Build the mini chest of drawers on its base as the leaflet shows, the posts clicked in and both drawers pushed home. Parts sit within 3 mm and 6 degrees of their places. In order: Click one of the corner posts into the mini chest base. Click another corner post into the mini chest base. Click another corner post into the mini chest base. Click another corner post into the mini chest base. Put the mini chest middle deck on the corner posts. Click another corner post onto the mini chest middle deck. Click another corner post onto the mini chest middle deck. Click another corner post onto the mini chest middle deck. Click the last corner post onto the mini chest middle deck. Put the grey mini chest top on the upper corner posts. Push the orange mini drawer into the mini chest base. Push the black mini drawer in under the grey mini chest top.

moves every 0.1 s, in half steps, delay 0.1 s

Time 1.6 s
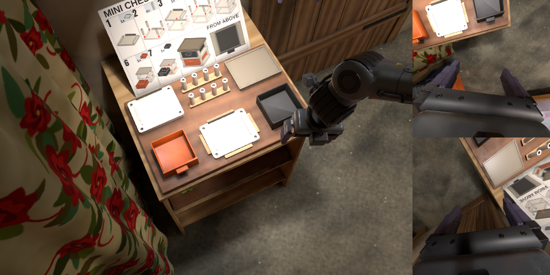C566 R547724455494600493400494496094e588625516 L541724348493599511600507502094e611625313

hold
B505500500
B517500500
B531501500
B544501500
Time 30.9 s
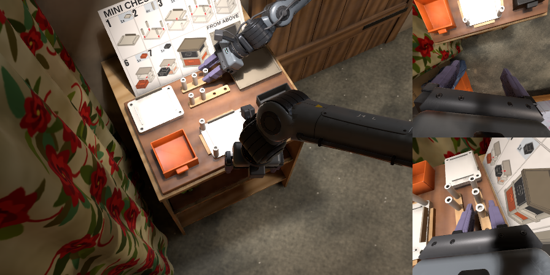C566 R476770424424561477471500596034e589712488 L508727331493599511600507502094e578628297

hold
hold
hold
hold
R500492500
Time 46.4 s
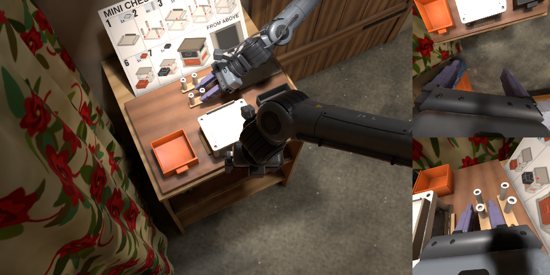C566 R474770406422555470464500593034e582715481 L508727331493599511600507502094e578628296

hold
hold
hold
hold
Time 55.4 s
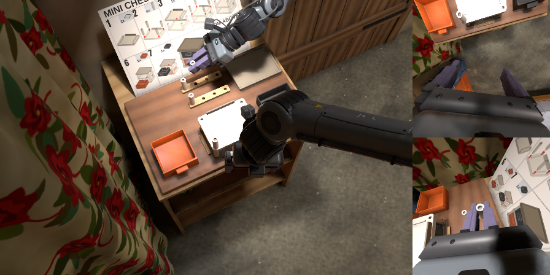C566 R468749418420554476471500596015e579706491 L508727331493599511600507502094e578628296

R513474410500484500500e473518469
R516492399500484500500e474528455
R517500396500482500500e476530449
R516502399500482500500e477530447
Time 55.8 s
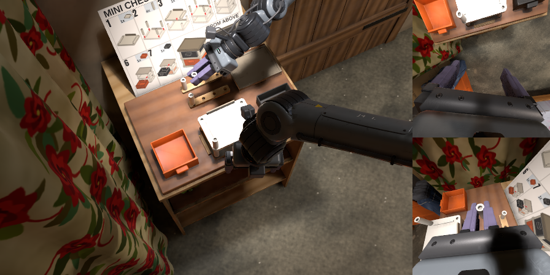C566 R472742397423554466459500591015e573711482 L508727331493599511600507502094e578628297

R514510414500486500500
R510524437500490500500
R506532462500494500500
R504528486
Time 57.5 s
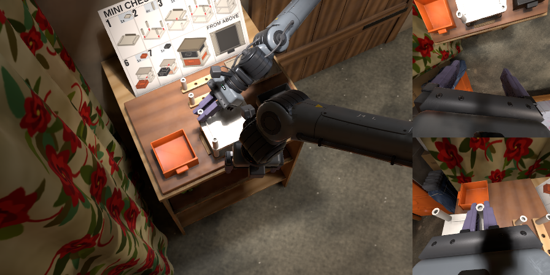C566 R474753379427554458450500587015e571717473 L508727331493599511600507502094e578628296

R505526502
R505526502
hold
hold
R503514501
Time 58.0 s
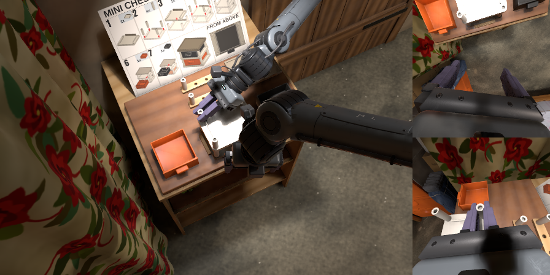C566 R474753379426553458450500587015e571717473 L508727331493599511600507502094e578628296

R501504502502500496519
R500502500
hold
hold
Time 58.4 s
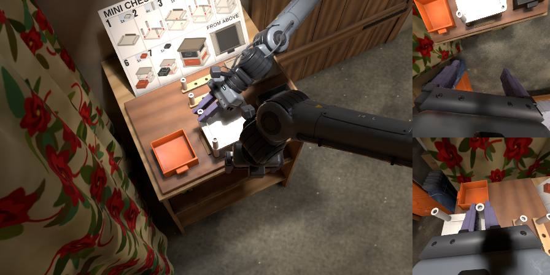C566 R474753379427554458451500587026e571717473 L508727331493599511600507502094e578628296

hold
hold
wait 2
R504484502
R507466505e503496510
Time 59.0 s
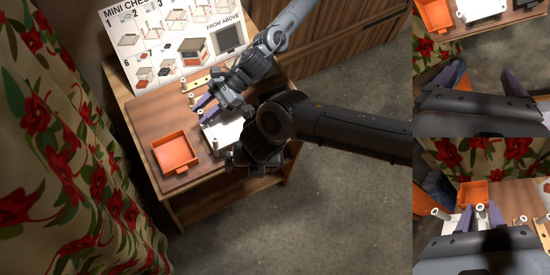C566 R475752379427554458450500587034e570716473 L508727331493599511600507502094e578628296

R509450511e503490517
R510440517e499484523
R500456537501504497500e504484528
R491486558502510496500
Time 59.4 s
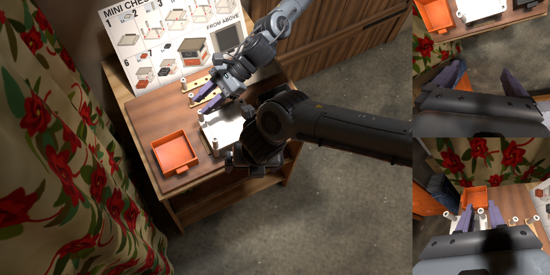C566 R476741382427554459451500587034e571714476 L508727331493599511600507502094e578628296

R482512577502516496500
R475532585502518496500
R475548569501514497500
R477558545499510498500
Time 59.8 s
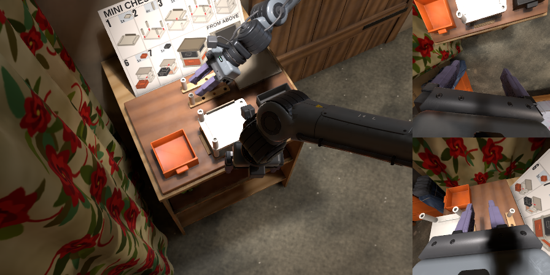C566 R472745399424557468461500592034e573710483 L508727331493599511600507502094e578628296

R481566522e508516486
R483568507
R486568499
R488564495
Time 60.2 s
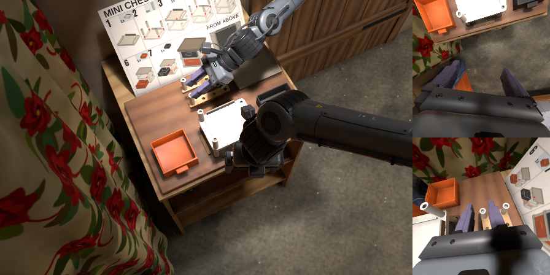C566 R468760403424558470464500593034e575712482 L508727331493599511600507502094e578628296

R491548496
R494528497
R497514499
R499506498
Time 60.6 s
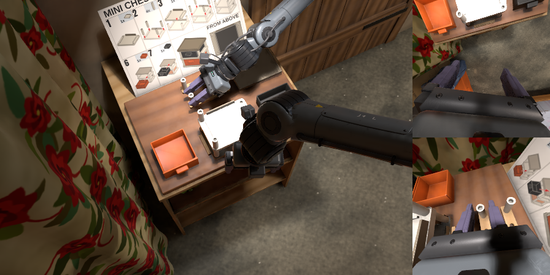C566 R466769403424557470464500593034e574715477 L508727331493599511600507502094e578628297

hold
hold
hold
R500500500500500500466
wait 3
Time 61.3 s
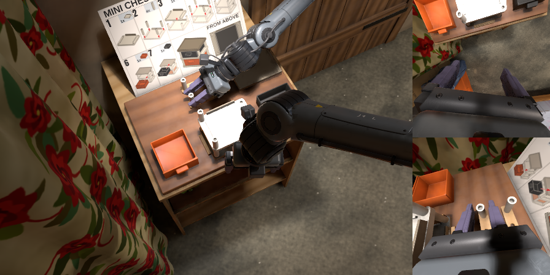C566 R466770402424557470464500593034e574716476 L508727331493599511600507502094e578628296

hold
hold
R500492500
R500476500
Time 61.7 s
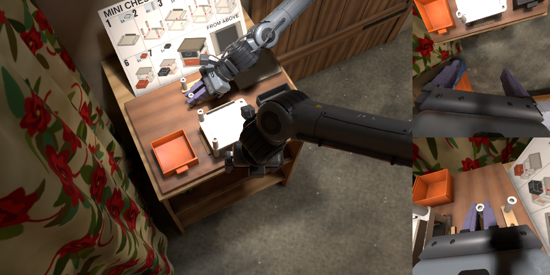C566 R466770402424558470464500593015e574715477 L508727331493599511600507502094e578628296

R500450500
R498420501e496484521
R507406496e496482521
R521408488e497482520
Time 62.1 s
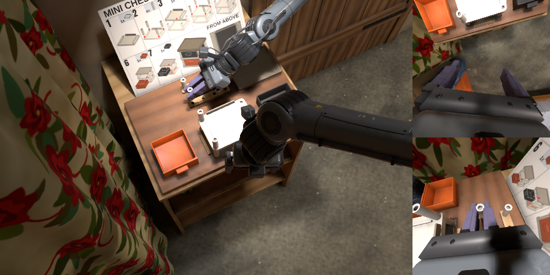C566 R466756402424557471464500593015e573712481 L508727331493599511600507502094e578628296

R541426475500496500500e503488517
R563452457502488499500e511496512
R581478445500486500500
R588494441500486500500
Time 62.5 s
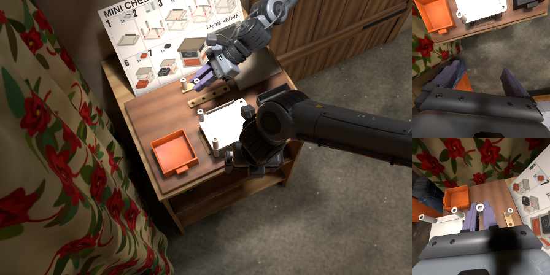C566 R477742395425558467459500591015e575711484 L508727331493599511600507502094e578628296

R592502439500486500500
R589502438500486500500
R590502440500486500500e525518491
R588502441500486500500e526522485
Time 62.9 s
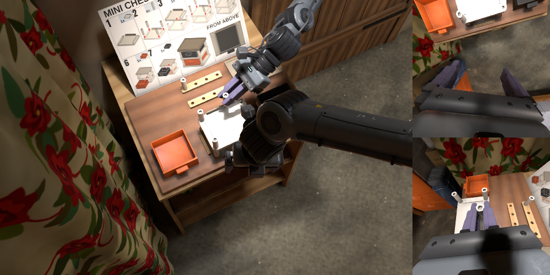C566 R497742382429558459450500586015e580713484 L508727331493599511600507502094e578628297

R579510449498488501500
R559524462500492500500
R536530478500496500500
R515528489
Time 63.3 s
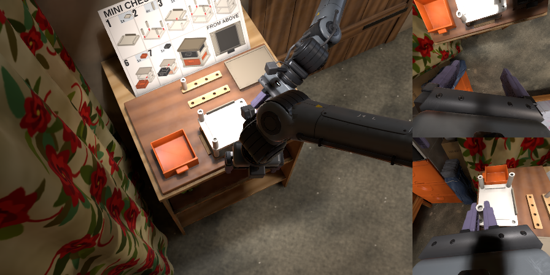C566 R512744373433558454443500582015e584716481 L508727331493599511600507502094e578628297

R503522498
R498512501
hold
hold
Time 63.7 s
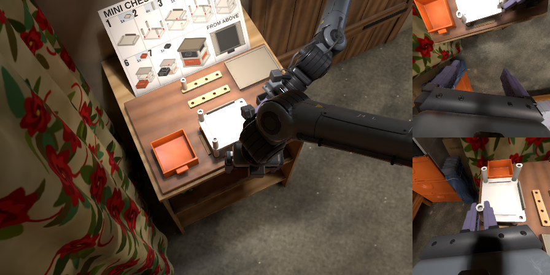C566 R514749371433558453443500582015e585717480 L508727331493599511600507502094e578628297

R500500500
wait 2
R499506498
R499512498
R502516499
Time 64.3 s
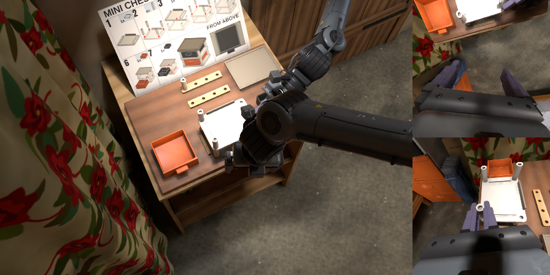C566 R513751371433558454443500582015e585718479 L508727331493599511600507502094e578628296

R501518502
R501518502
R500520500
R503522501
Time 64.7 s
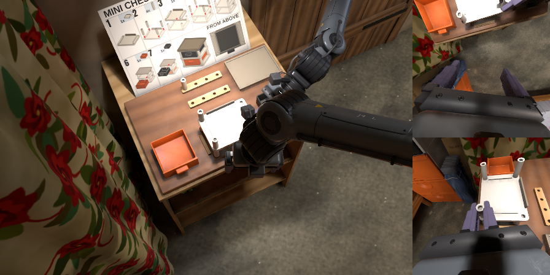C566 R514753371433557453443500582015e586718479 L508727331493599511600507502094e578628297

R503526501
hold
hold
R503514501
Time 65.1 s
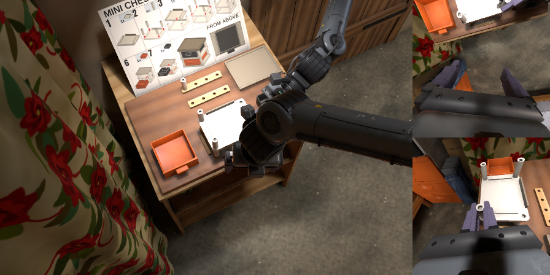C566 R513753371432556453443500582015e586718479 L508727331493599511600507502094e578628296

R500504500504498495519
R500502500
hold
hold
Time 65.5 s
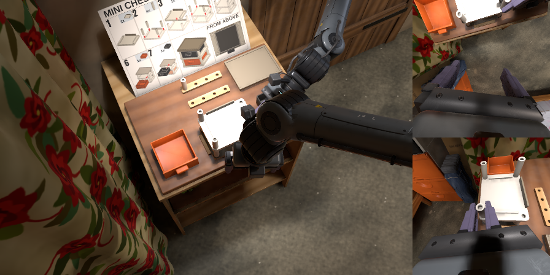C566 R514753371433558453442500582028e585718480 L508727331493599511600507502094e578628296

hold
hold
hold
hold
R504482502
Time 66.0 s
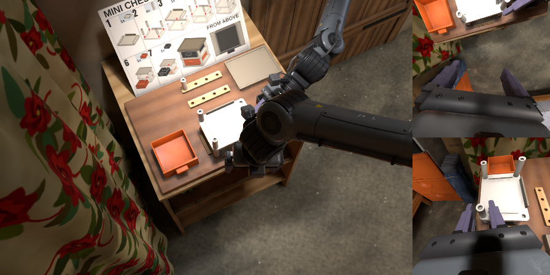C566 R513753371433558453442500582034e585717480 L508727331493599511600507502094e578628296

R507464505
R507446512e501490513
R501438518500502500500e497484520
R478456533500506500500e488476527
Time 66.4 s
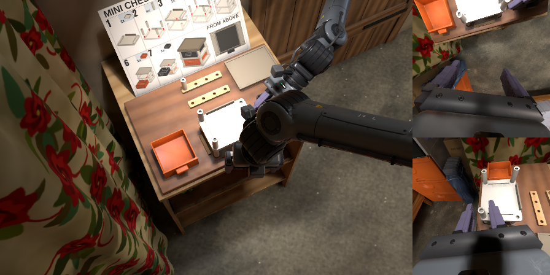C566 R515742374433558453443500582034e584715483 L509727331493599511600507502094e578628296

R451480551500510500500
R430498563500514500500
R419508569500514500500
R415510573500514500500
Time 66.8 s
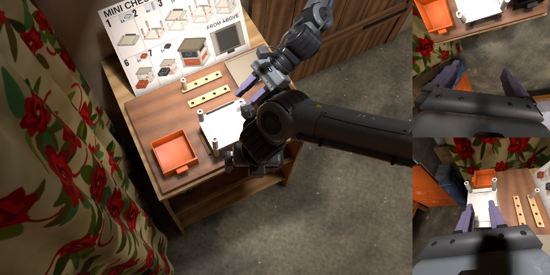C566 R500741387429558460451500587034e580708490 L508727331493599511600507502094e578628296

R416510575500514500500e489478518
R415510573500514500500
R417512572500516500500
R415512573500516500500
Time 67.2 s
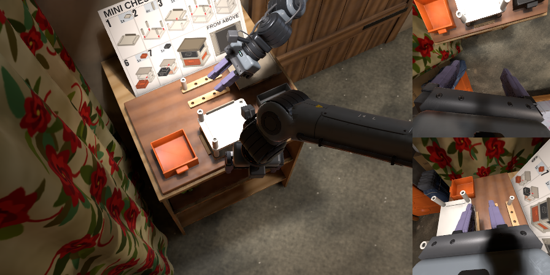C566 R484743401425558467459500591034e578704492 L509727331493599511600507502094e578628296

R418516570500514500500
R430530558500512500500
R443546541500510500500e492520477
R461562520
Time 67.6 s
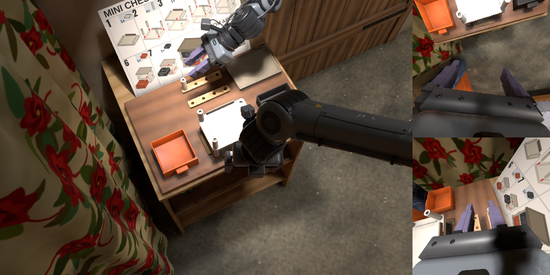C566 R467748415423558475469500595034e574703492 L508727331493599511600507502094e578628296

R473568506
R481570499
R486570496
R491552496
